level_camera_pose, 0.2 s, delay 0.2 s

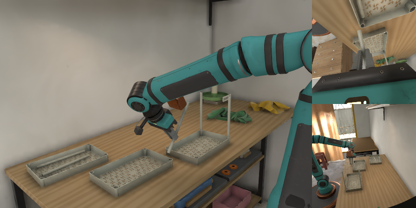R 49 388 960, 47 80 38, -64 1 77, 11. Base. Camera 518, -1 26 97, 100 4 0
R512597490547580538436501577011 B500500500

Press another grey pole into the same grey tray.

R528597493563560550437500578000
